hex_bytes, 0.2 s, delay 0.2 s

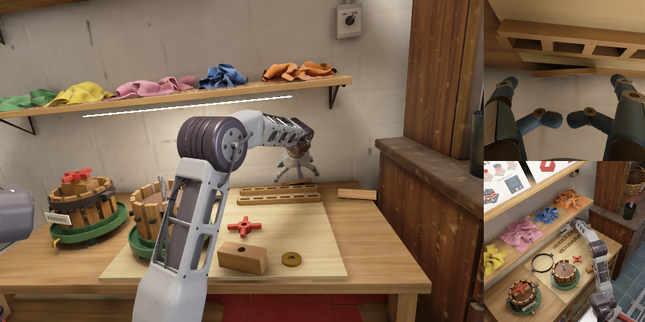R 162 390 1004, 6 75 66, -100 6 2, 126, tips 18 -76 146, 18 76 146, -18 11 108, -18 -11 108. Base. Camera 458, -3 31 95, 99 11 0

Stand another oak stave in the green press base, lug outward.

7FC7FD804800800800000800800800800800800800800800800800800800800800
